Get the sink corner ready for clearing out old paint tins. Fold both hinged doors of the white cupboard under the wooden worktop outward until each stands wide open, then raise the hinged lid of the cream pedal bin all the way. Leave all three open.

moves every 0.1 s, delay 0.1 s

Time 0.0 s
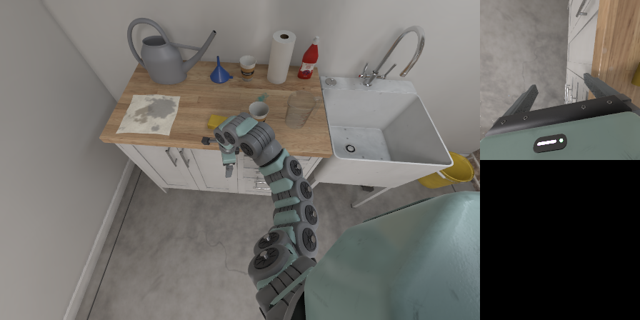C561 R488695351491599506484492598110e534632310 E414561

hold
E508500
E527499
E555498
E586497
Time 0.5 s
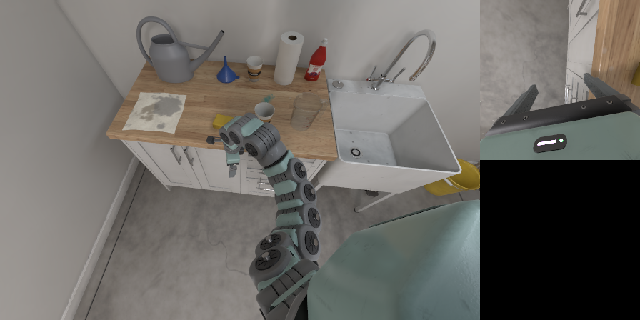C561 R500695352491599507494492599110e541632307 E420561

E615496
E637495
E651494
E656494
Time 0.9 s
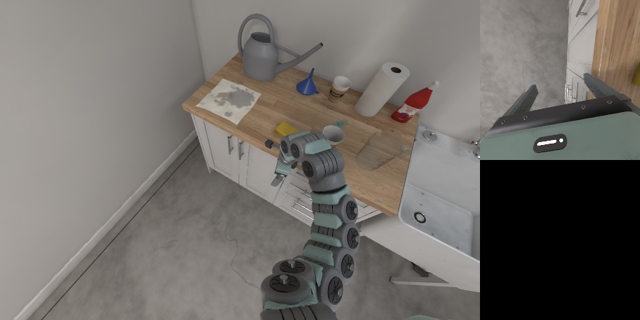C560 R562695335496599511547492588110e574632275 E452560

E653494
E640495
E620496
E592497
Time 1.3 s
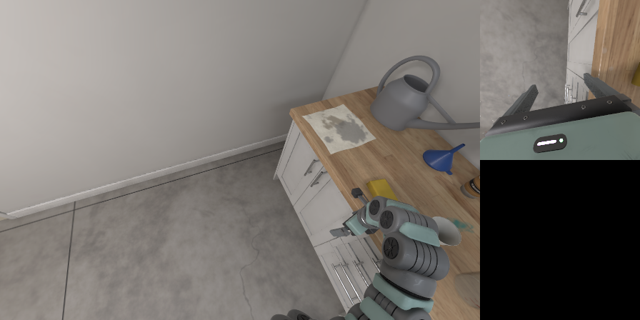C559 R610695280504599511590492543110e584633225 E488558

E559498
hold
hold
hold
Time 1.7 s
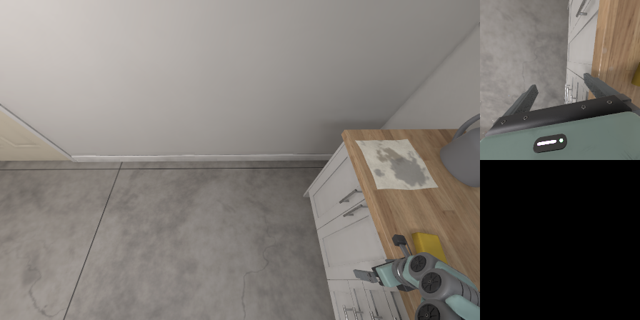C558 R617695258506599510597492524110e580633209 E500558

hold
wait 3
B501502498
B503506493
B506511486
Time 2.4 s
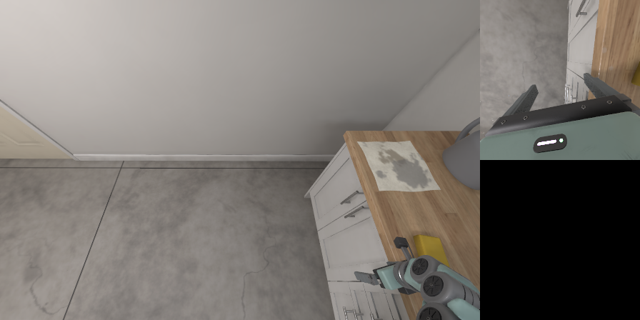C558 R617695257506599510597492524110e580633208 E500558

B509517479
B513522472
B516527465
B519532458
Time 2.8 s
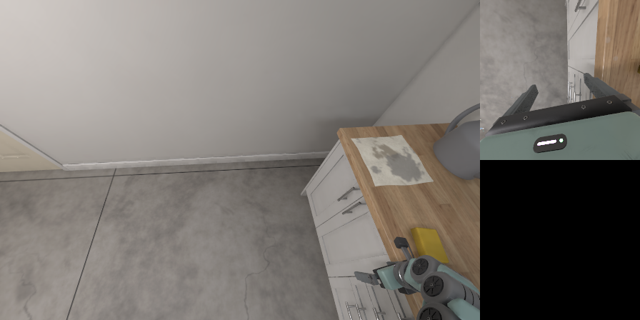C558 R617695257506599510597492524110e580633208 E500558

B521537453
B524541447
B527545442
B529548438
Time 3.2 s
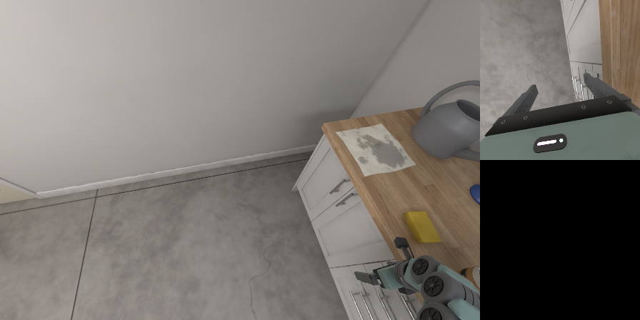C558 R617695257506599510597492524110e580633208 E500558

B531551434
B533554430
B535557427
B536558424
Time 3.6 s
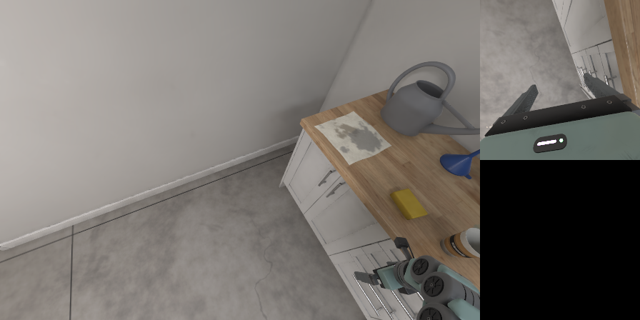C558 R617695257506599510597492524110e580633208 E500558

B537559422
B537560421
B538560421
B538560421
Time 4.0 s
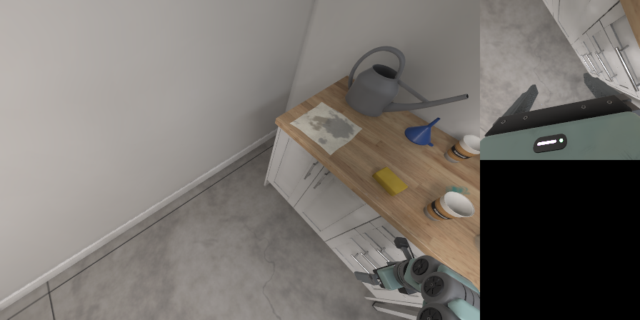C558 R617695257505599510597492524110e580633208 E500558

B537560422
B536559423
B536557425
B535556428
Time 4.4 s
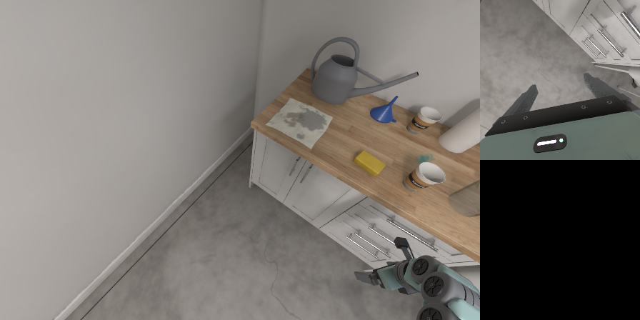C558 R617695257506599510597492524110e580633208 E500558

B532553431
B530550434
B528547439
B526544444
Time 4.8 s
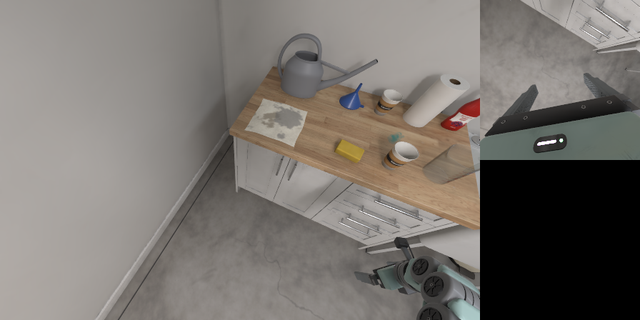C558 R617695257506599510597492524110e580633208 E500558

B524540449
B521535454
B518530460
B514526467
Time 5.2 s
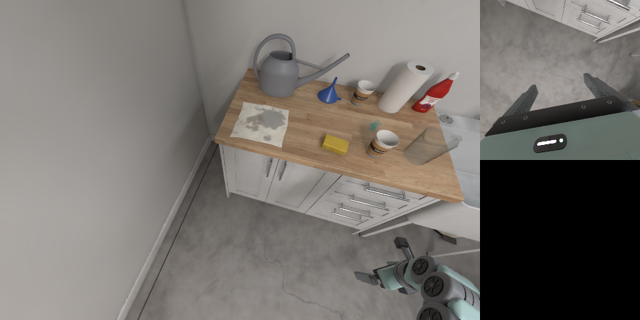C558 R617695257506599510597492524110e580633208 E500558

B511521474
B508515481
B506510487
hold
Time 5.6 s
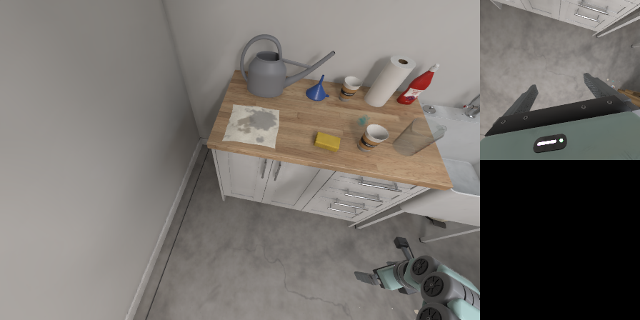C558 R617695257506599510597492524110e580633208 E500558

hold
hold
hold
hold
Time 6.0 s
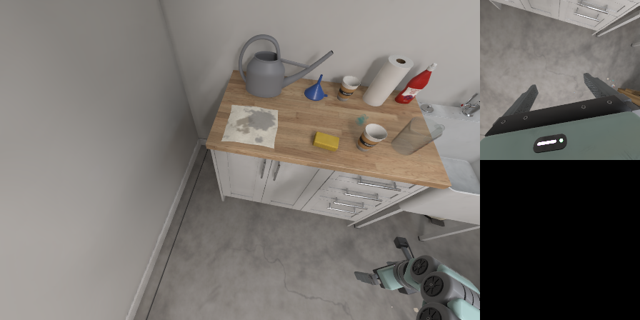C558 R617695257506599510597492524110e580633208 E500558

hold
R500500501
R500502505501498499500
R501506515502493497500
R501510528503488495500
R500514542504483493500e493518523
